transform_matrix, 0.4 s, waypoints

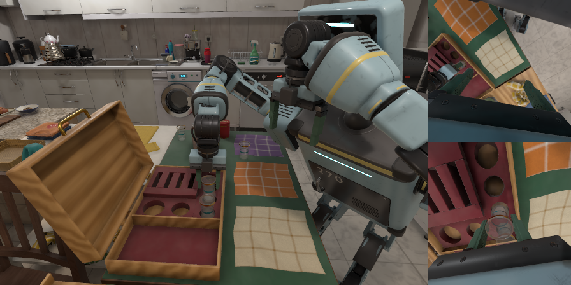R 471 -266 898, 1 0 -100, -77 64 -1, 49. L 361 -57 1137, 0 0 -100, 0 100 0, 110. Base. Camera 827 260 1386, -52 -72 -46, -81 59 -1
right matrix: -0.642 -0.767 0.011 0.471 -0.767 0.642 0.001 -0.266 -0.008 -0.008 -1.000 0.898; gripper: 0.049
left matrix: -1.000 -0.001 -0.001 0.361 -0.001 1.000 0.000 -0.057 0.001 0.000 -1.000 1.137; gripper: 0.110
base: 0.000 0.000 0.000

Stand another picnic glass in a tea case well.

right matrix: -0.642 -0.767 0.011 0.471 -0.767 0.642 0.001 -0.267 -0.008 -0.008 -1.000 0.879; gripper: 0.045
left matrix: -1.000 -0.001 -0.001 0.361 -0.001 1.000 -0.001 -0.057 0.001 -0.001 -1.000 1.137
